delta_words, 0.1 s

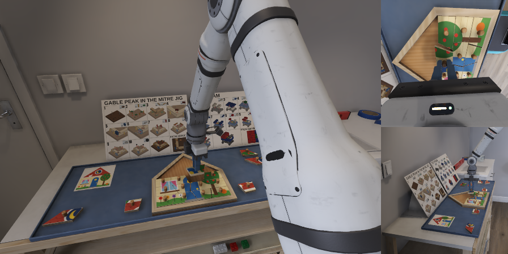R 20 464 551, 1 100 0, 31 0 -95, 11. Camera 548, 0 47 89, 100 1 0

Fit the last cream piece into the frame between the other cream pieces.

R left 3 down 8 near 1 cw 3 close 11
